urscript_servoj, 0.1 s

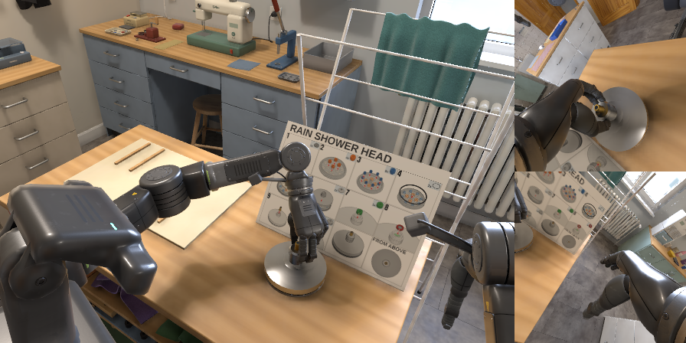R joints 109 49 -59 88 -100 96 -157, 557 -277 254, 0 0 -100, 97 24 0, 96, tips 15 -12 123, 21 106 124, 4 106 125, -13 107 122, -28 104 102. L joints 99 16 -75 52 117 -93 -74, 573 45 77, 0 -1 -100, 42 91 -1, 34, tips 15 -21 125, 24 -72 126, 6 -69 125, -10 -43 56, -22 -42 51. Torso joints 192. Base. Camera 61 -323 748, 57 58 -58, 73 -68 3
servoj([1.9102, 0.8587, -1.0239, 1.5335, -1.7467, 1.6754, -2.7473]) # right
rq_move(0) # right
set_thumb([0.015, -0.012, 0.123]) # right
set_index([0.021, 0.106, 0.124]) # right
set_middle([0.004, 0.106, 0.125]) # right
set_ring([-0.013, 0.107, 0.122]) # right
set_little([-0.028, 0.104, 0.102]) # right
servoj([1.7288, 0.2711, -1.3007, 0.9082, 2.0437, -1.6251, -1.2951]) # left
rq_move(165) # left
set_thumb([0.015, -0.021, 0.125]) # left
set_index([0.024, -0.072, 0.126]) # left
set_middle([0.006, -0.069, 0.125]) # left
set_ring([-0.010, -0.043, 0.056]) # left
set_little([-0.022, -0.042, 0.051]) # left
set_torso([0.192])
set_base([0.000, 0.000, 0.0000])

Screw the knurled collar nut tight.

servoj([1.7233, 0.3250, -1.3080, 1.0039, 2.0292, -1.5358, -1.1585]) # left
rq_move(156) # left
set_thumb([0.015, -0.020, 0.125]) # left
set_index([0.024, -0.074, 0.126]) # left
set_middle([0.006, -0.072, 0.125]) # left
set_ring([-0.011, -0.042, 0.056]) # left
set_base([0.000, 0.000, -0.0002])
